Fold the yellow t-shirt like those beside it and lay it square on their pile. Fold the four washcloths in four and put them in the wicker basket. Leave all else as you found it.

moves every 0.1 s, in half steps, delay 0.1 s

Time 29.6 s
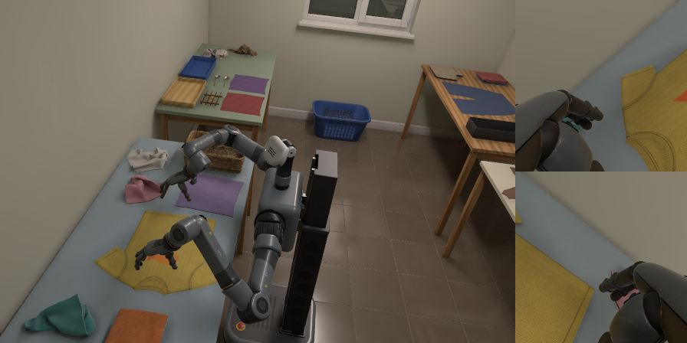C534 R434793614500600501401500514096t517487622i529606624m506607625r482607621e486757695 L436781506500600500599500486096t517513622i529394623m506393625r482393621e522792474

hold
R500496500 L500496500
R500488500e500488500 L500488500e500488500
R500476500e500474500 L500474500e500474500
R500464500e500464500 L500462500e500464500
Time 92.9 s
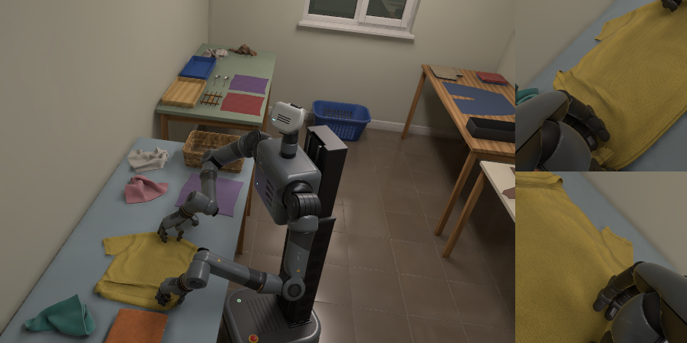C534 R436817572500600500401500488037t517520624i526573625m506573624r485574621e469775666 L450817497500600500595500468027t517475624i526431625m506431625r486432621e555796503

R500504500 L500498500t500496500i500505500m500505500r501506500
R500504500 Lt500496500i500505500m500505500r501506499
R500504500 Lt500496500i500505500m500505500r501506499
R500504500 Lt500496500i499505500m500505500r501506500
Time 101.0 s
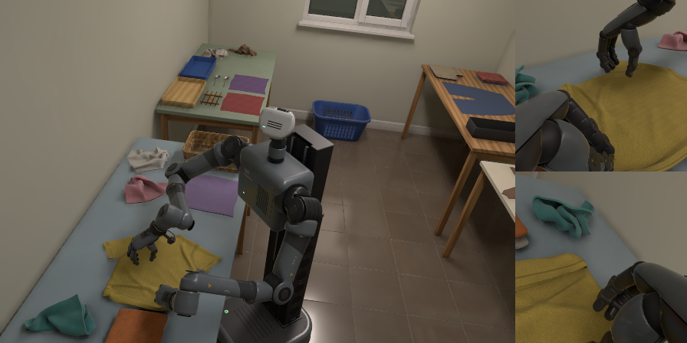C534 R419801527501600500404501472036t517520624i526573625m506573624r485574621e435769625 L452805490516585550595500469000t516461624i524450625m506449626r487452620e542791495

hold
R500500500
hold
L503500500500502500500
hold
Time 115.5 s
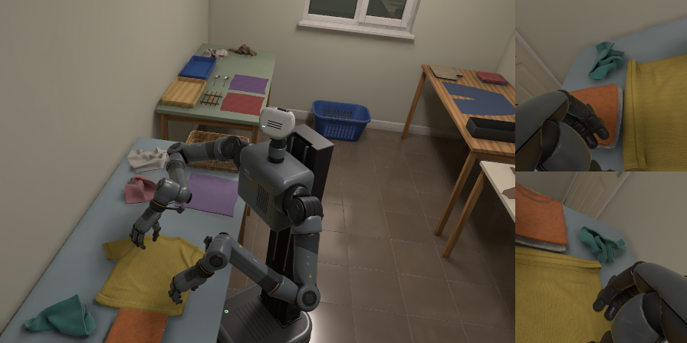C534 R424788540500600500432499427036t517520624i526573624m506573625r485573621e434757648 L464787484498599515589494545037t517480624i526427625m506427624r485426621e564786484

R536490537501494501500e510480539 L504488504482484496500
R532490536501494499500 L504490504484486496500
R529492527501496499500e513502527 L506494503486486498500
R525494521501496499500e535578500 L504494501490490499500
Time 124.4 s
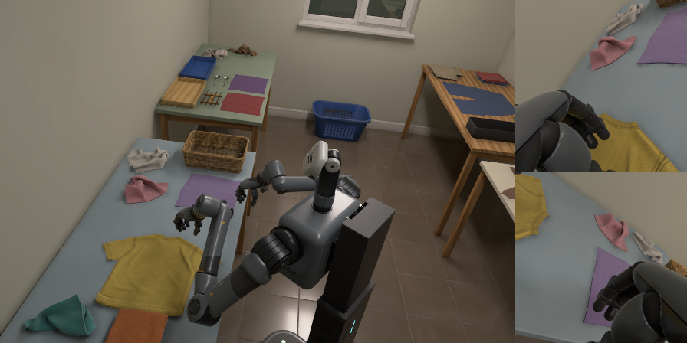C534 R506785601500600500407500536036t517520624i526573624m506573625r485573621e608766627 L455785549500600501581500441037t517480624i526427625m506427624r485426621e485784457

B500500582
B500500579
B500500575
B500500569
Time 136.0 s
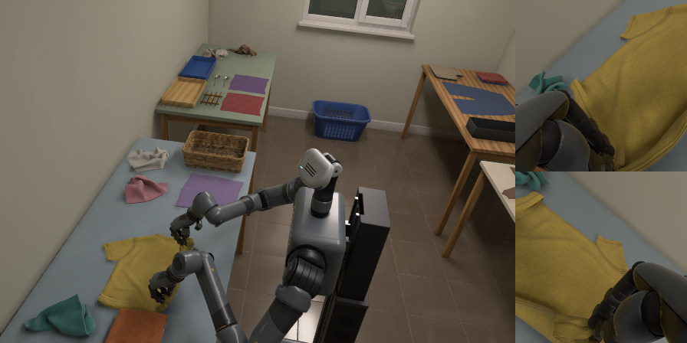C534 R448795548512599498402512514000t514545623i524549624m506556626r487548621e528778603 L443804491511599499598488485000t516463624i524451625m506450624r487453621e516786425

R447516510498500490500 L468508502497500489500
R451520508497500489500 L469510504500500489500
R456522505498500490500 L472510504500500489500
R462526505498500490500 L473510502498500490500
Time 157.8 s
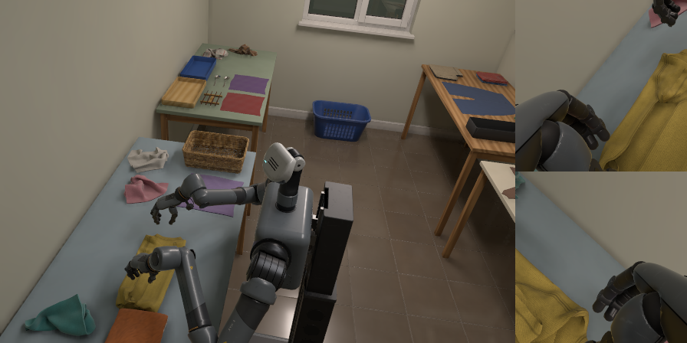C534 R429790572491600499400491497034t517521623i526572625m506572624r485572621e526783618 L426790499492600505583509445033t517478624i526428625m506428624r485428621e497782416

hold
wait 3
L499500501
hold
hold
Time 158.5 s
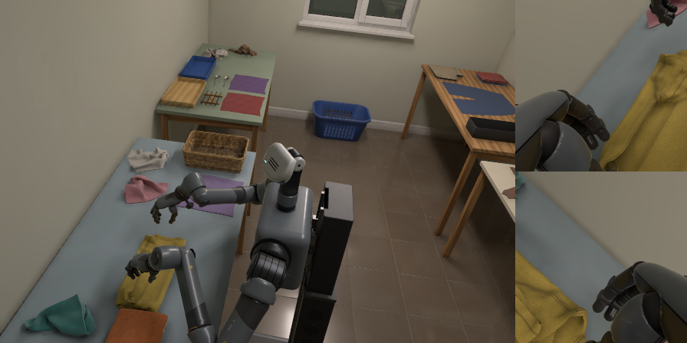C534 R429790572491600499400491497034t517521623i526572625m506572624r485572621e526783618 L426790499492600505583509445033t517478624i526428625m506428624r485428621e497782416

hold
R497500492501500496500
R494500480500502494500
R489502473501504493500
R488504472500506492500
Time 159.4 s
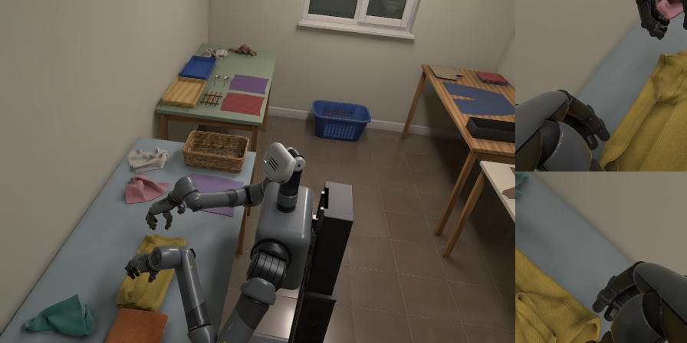C534 R425792562502600499400502503034t517521623i526572625m506572624r485572621e513783611 L426790499492600504583509445033t517478624i526428625m506428624r485428621e497782416

R488518464500508486500
R486520465500508486500
R488524466500508486500
R491526469500508486500
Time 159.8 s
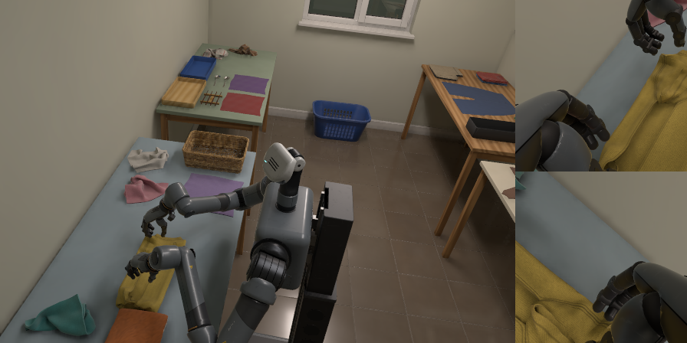C534 R423796554512599499401512509034t517521623i526572625m506572624r485572621e505783604 L426790499492600504583509445033t517478624i526428625m506428624r485428621e497782416

R492526471498508487500
R494528472500506489500
R496534475500504489500
R498538479498502493500e493502487
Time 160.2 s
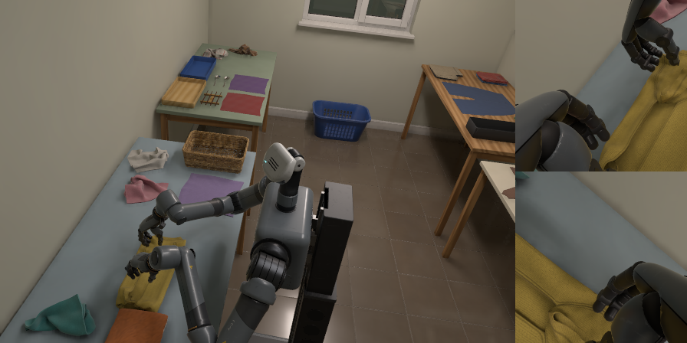C534 R422802548522598498403522514034t517521623i526572625m506572624r485572621e501784599 L426790499492600504583509445033t517478624i526428625m506428624r485428621e497782416

R501542484498500496500e503504494
R507540490498500496500
R518530492
R527518495
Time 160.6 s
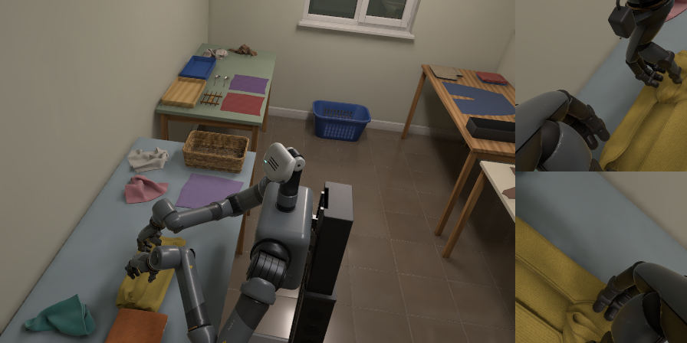C534 R423811545526597497404526514034t517521623i526572625m506572624r485572621e502785598 L426790499492600505583509445033t517478624i526428625m506428624r485428621e497782416

R534508496
R535504495
R534504496
R528506496
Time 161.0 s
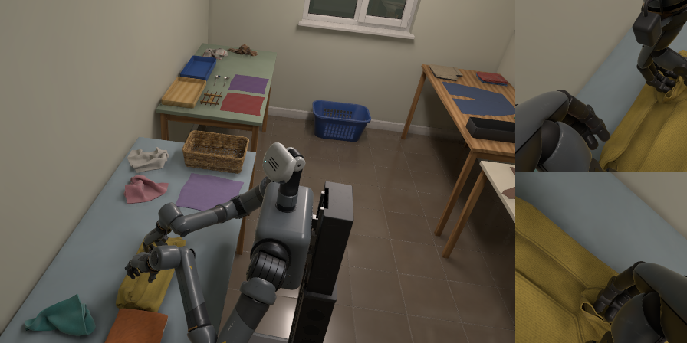C534 R429813544525597496404526514034t517521623i526572625m506572624r485572621e508788599 L426790499492600505583509445033t517478624i526428625m506428624r485428621e497782416

R523506497
R518506498
hold
R503502500
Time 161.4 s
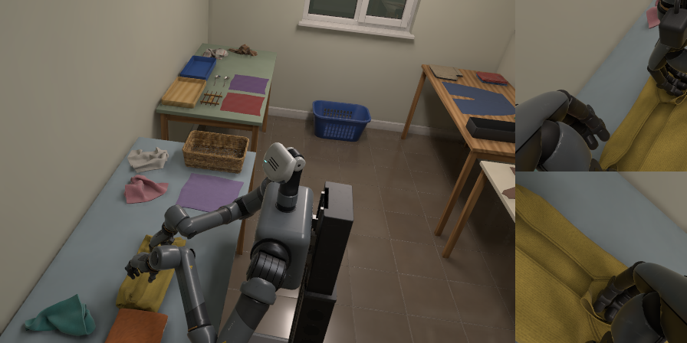C534 R434814543526597496404526514034t517521623i526572625m506572624r485572621e510789600 L426790499492600505583509445033t517478624i526428625m506428624r485428621e497782416

hold
hold
R501490499500498500500t500497500i500503500m500503500r500504500 L506502497500504497500t500503500i500497500m500498500r500498500
R501482499500496503500t500495500i500505500m500505500r500505500 L510502493498512496500t500505500i501495500m500495500r500495500
R499474499502496504500 L514502488497516497500
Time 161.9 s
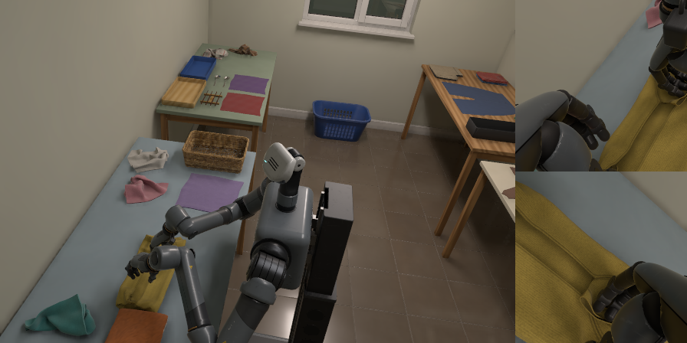C534 R434813543525597497404526513037t517520623i526573625m506574624r485574621e510789600 L427790499494600505582508443036t517480624i526427625m506427624r485427621e497781415

R499470499502496504500 L515502487497518497500
R498468496500494506500 L517504485496522496500
R497468497500494506500 L516506483497524494500
R497470497500494506500 L515506484497526494500
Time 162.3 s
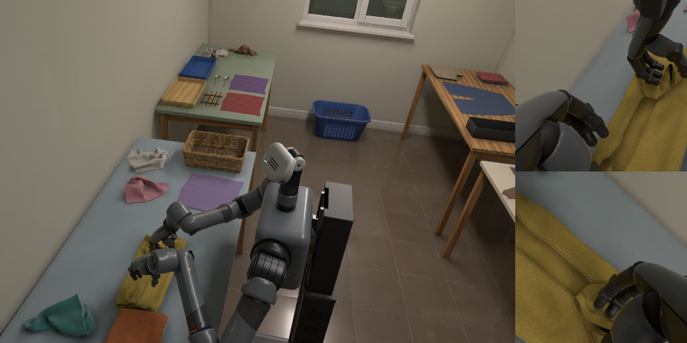C534 R434807542522598498403522509044t517517623i526577625m506577625r485577621e508788600 L430791495497600502572504431043t517483624i526424625m506423624r485423621e499778411

R497476494502492507500 L515506487496526496500
R496484493500484506500 L511508488497518497500
R494490492497476506500 L508508491498510496500
R490494488497472506500 L507508493499506499500
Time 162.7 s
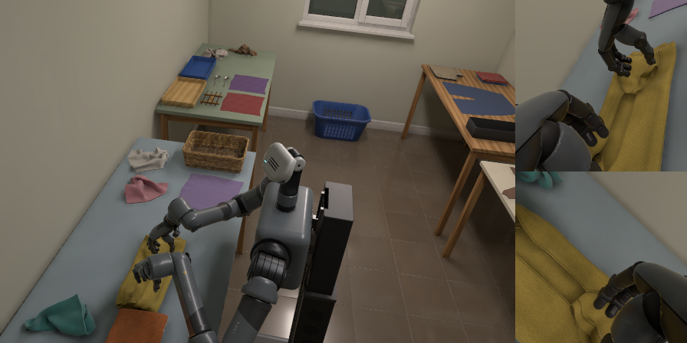C534 R433802541517599500401517500044t517517623i526577625m506577625r485577621e507786602 L433793493500600501561501421043t517483624i526424625m506423624r485423621e501776408

R487496482497468506500 L505508494500504500500
R484496474496466504500e486486509 L504508493500504500500
R479496469496466504500 L504510493
R475496465497466506500 L504510493500502500500
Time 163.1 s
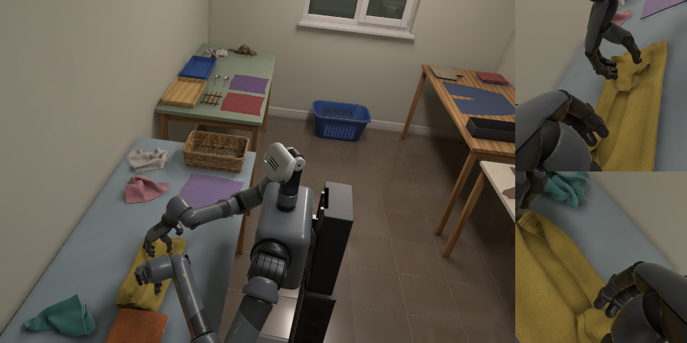C534 R430801537513599502404513476044t517517623i526577625m506577625r485577621e504784603 L434794491500600500558500418043t517483624i526424625m506423624r485423621e503776407

R472496460497466506500 L505510494500502500500
R470496456496466504500 L505508494500502500500
R468496450496468504500 L505510494500504500500
R466498449496468504500 L503510494
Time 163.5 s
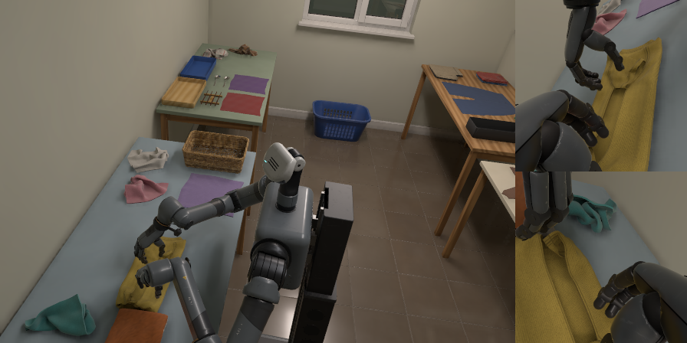C534 R423800528509600503413509452044t517517623i526577625m506577625r485577621e498781600 L435797490500600500557500417043t517483624i526424625m506423624r485423621e505776406

R465498447496468504500 L501510496500502500500
R463500446497470506500 L501508499500502500500
R463498443496472507500 L501508499500502500500
R465498447496474504500 L503508497500502500500
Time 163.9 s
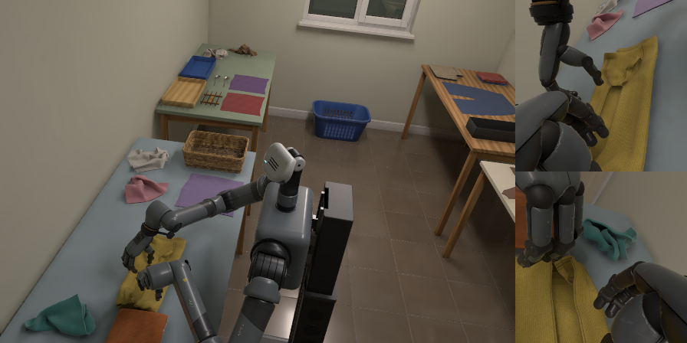C534 R416800516505600503426506433044t517517623i526577625m506577625r485577621e490777592 L435799489500600500555500416043t517483624i526424625m506423624r485423621e506776405

R466500449496476504500 L503508497500502500500
R469500451496478504500 L500506500500502500500
R470500456497480503500 L500506500500502500500
R473498461499484504500 L500504500
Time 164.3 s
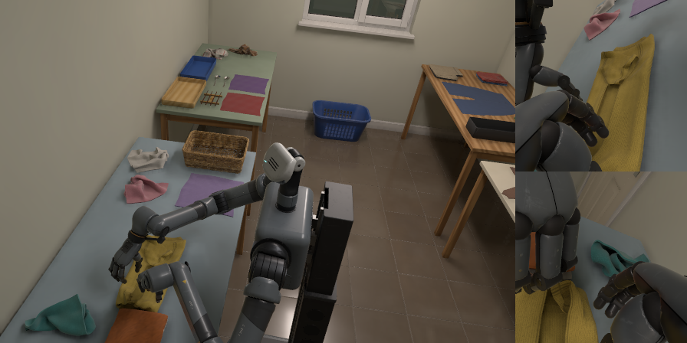C534 R408800505502600501439502421044t517517623i526577625m506577625r485577621e483772584 L436800489500600500554500416043t517483624i526424625m506423624r485423621e507776405

R478498468499486504500 L500504500
R487500482
hold
R501500501 L501500501
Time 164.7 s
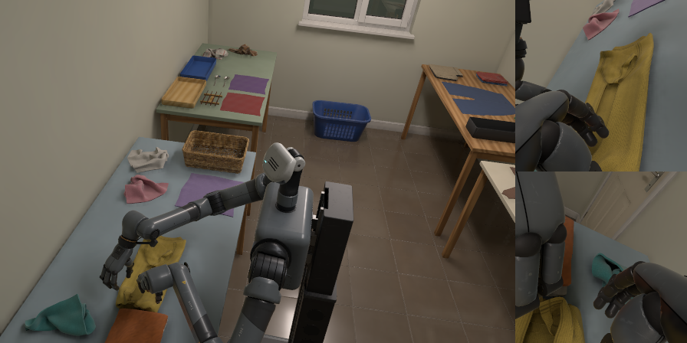C534 R404800499500600501445501416044t517517623i526577625m506577625r485577621e480769580 L436801489500600500553500415043t517483624i526424625m506423624r485423621e507776405

hold
hold
hold
R500508492500504500500 L500508500500502500500
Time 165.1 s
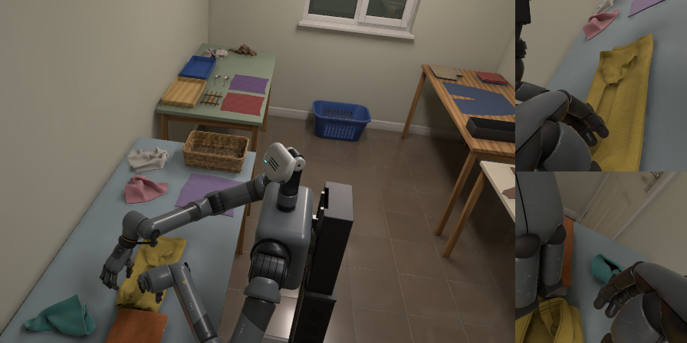C534 R405800499500600501445501416044t517517623i526577625m506577625r485577621e480770580 L436801489500600500553500415043t517483624i526424625m506423624r485423621e507776405

R501516482500508500500 L500518503
R502526477500510500500 L500528503
R502530477499512501500e501504493 L501532501
R501534484499510501500e499496504 L500532503
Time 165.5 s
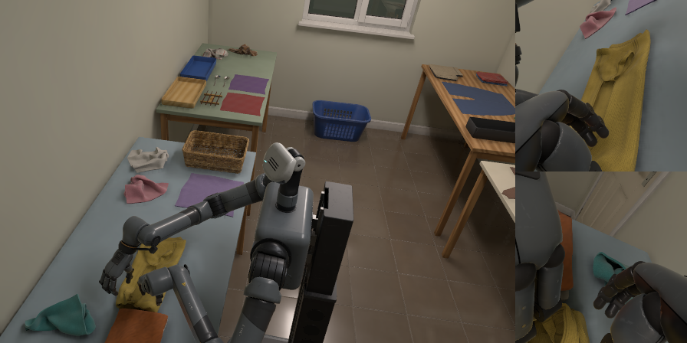C534 R405805495500600500439500420044t517517623i526577625m506577625r485577621e481771578 L436806489500600500553500415043t517483624i526424625m506423624r485423621e508777406

R500536492500508500500e501500501 L500532503
R501536496500506500500e506508497 L499528501
R503530494500504500500 L500522503
R501516499 L501512501
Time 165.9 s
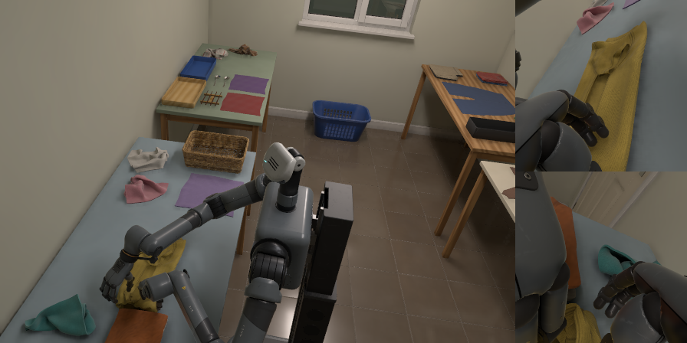C534 R405812493500600500436500423044t517517623i526577625m506577625r485577621e481772577 L436812490500600500552500415043t517483624i526424625m506423624r485423621e510779407

hold
L500500500
hold
L500500500
R500506500 L500506500
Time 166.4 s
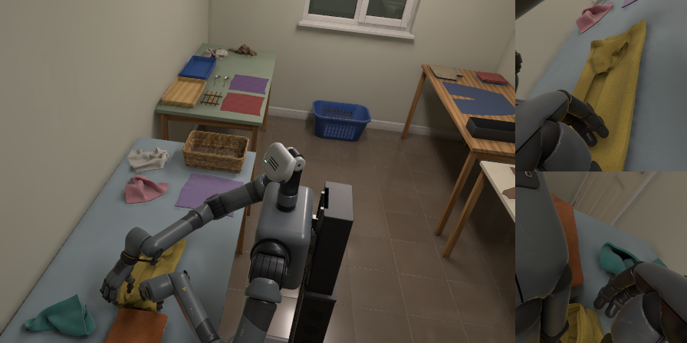C534 R405813493500600500436500424044t517517623i526577625m506577625r485577621e482772577 L436813490500600500552500415043t517483624i526424625m506423624r485423621e510779407

R500512500 L500514500
R500516500 L500518500
R500516500 L500518500
R501516501 L500516500
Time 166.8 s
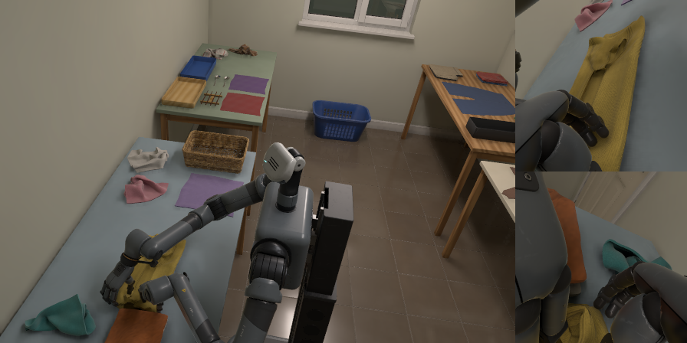C534 R405816493500600500436500423044t517517623i526577625m506577625r485577621e482773577 L436816490500600500553500415043t517483624i526424625m506423624r485423621e511780407

R501514501 L500514500
R500512500 L500512500
R500508500499500501500 L500508500
R500506500 L500508500
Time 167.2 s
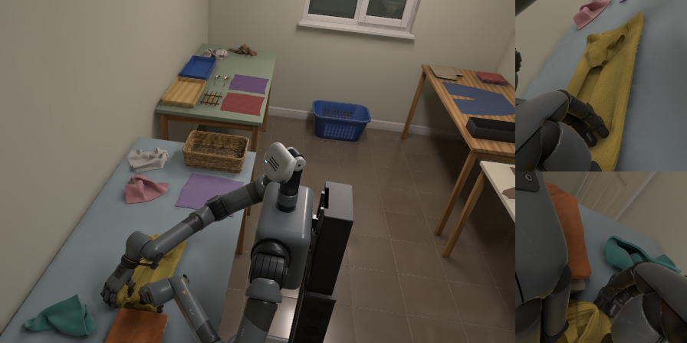C534 R405818493500600500436500424044t517516623i526577625m506577625r485577621e483773577 L436818490500600500552500415043t517483624i526424625m506424624r485423621e511780407

hold
Lm500499501r500500501
Li500499500
Rt500500501
hold
L500506500
Lm500498501
Li500499500r500499500
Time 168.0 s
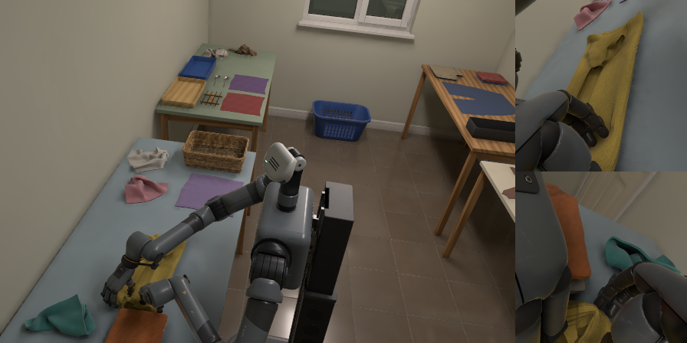C534 R405818493500600500436500424044t517517624i526577625m506577625r485577621e483773577 L436818490499600500552501415043t517483624i526423625m506424624r485423621e512780408

Rt501500500
hold
Rt501504500i500498500m500497500r500498500 Lt500497500i500502500m500501501r500503500
R500508503t500506500i500495500m500495500r500495500 Lt500495500i500505500m500504501r500505500
Rm500495500 L499506501t500495500m500504500r500505500
R500506503t500505500i500495500m500495500r500496500 L500508503t500495500i500505500m500505500r500506500
Rt500506500i500495500m500495500r500496500 L499508501t500496500i500505500m500505500r501506500
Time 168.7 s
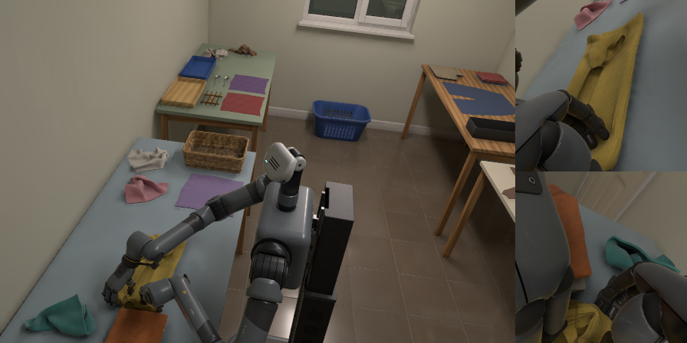C534 R405818494500600500436500424035t516520624i526572625m506571625r485572621e483774577 L435818490499600500552501415034t517478624i526428625m506428624r485428621e511781408

R497506503i500495500m500495500r500496500 L499506501t500496500i500505500r501506500
R499506504t500506499i500495500m500495500r500496500 Lt500496500i499505500m500504501r501506500
R499508504t500507499i500495500m500495500r500496500 L500508500t500495500i499506500m500504501r501506500
R499506504i500495500m500495500r500496500 L499508501t500495500i499506500m500505500r501506499
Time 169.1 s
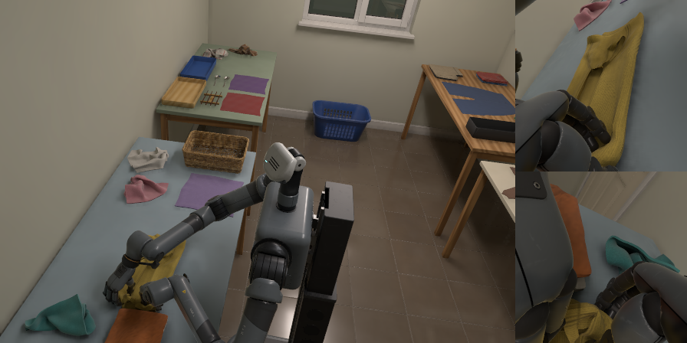C534 R406818494500600500436500424025t517524624i525566625m506565625r486567621e483774577 L435818491499600501552501415024t517473624i525434625m506433625r486435622e511781408

R497506506t500505500i500495500m500495500r500496500 Lt500495500i499506500m500505500r501507499
Rt500505500i500495500m500495500r500496500 L500508500t500495500i499507500m500505500r501506499
Rt500505500i499495500m500495500r500496500 L501508501t500495499i499507499m500504500r500505500
R499508504t500506500i499494500m500495500r500496500 Lt500494499i499508499m500505500r500505500
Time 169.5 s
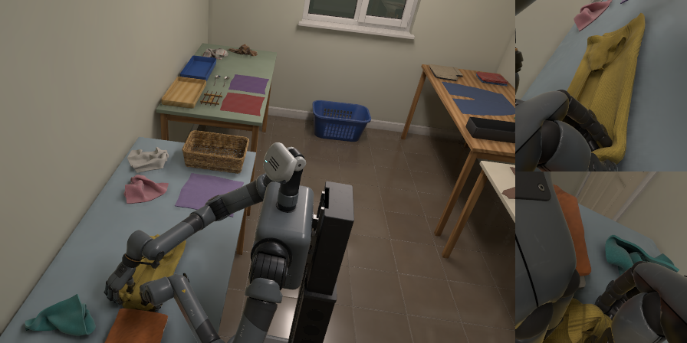C534 R406818494500600500436499424016t517527624i525560625m506559625r486562621e483774578 L435818492499600501552501415012t517468624i525440625m506439624r486441621e510781409

R497508506t500502500i499494500m500495500r500496500 L500508500t500495500i499507499m500504500r500505500
R497506506i499493500m500494500r500496500 L500508500i499507499m500504500r500505500
Ri499492499m500494499r500496500 Lt500495500i499507499m500505500r501506500
Ri499491498m500494499r500496500 Lt500493499i500504499r501506499
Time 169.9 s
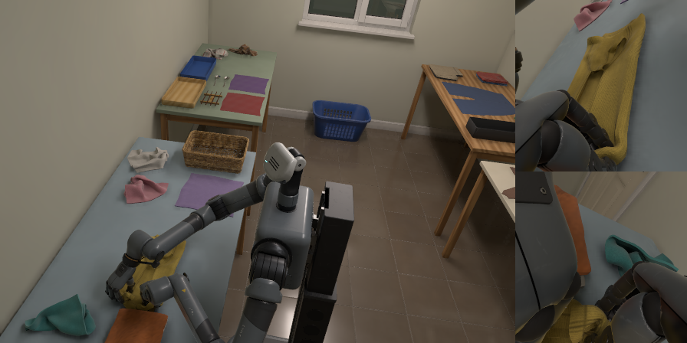C534 R406818495500600499436499423009t518528624i524554626m506552625r487557621e483774578 L435818492499600501552501415006t517466625i524445626m506442625r487446622e510781409

Rt499508498i499494498m500498499r501494500 Lt500497499i500502499m500502500r501507499
Rt501520495i499489496m500496498r501492500 Lt501485495i499510496m500503498r500504499
Rt502531489i499483493m500493496 Lt503474490i499516494m500506497
Rt503533487i498481492m500492496 Lt504467485i498521491m500509496
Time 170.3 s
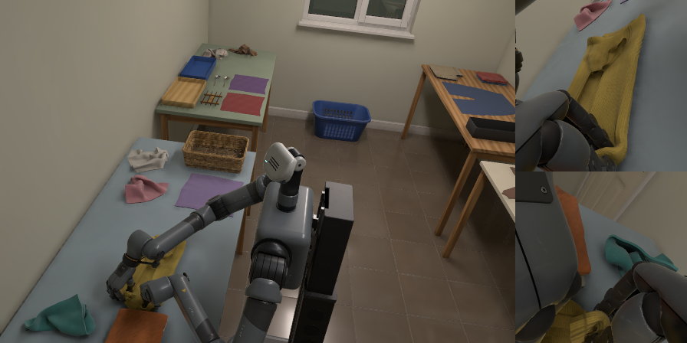C534 R406818495500600499436499424004t517530624i524551625m506550624r487549621e483774578 L435818492499600500552501415004t516465624i524446625m506443624r487449622e510781409

Rt503533487m500491496 Lr500506497
Ri498481491
Rt504534486m500490495 Lr500505498
Ri498480491
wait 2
Rm500490495
Rt504535486
hold
R497504503m500489495 L501502499
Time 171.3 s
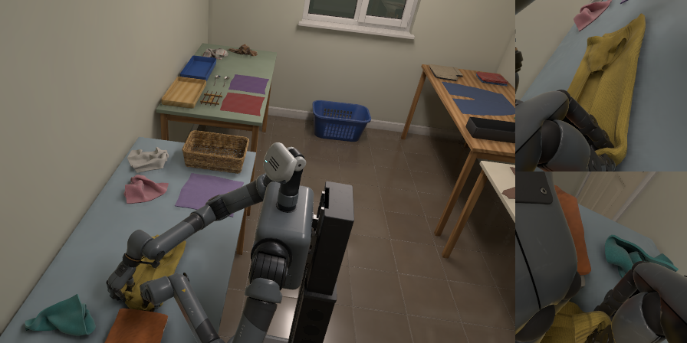C534 R406817495500600499436499424003t517530624i524550625m506550625r487548621e483774578 L435818492499600500552501415003t516464624i524446625m506444624r487450621e510781409

R496494504 L501490499
R493480507501502499500 L501478499
R495466509m500489494 L501464501499500499500r500505498
R497458511 L502454507
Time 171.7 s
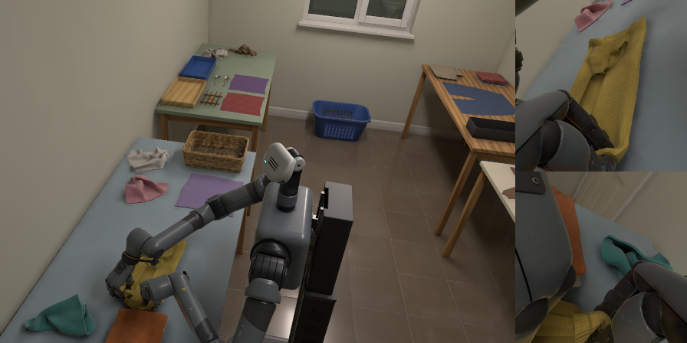C534 R405814496501600500435500424003t517530624i524550625m506549625r487548621e483773579 L435814492500600500553500415003t516464624i524446625m506444624r487450621e508780408

R499452516 L503450511
R499452518 L502450516
R499454518 L503454520
R501458520 L502460521
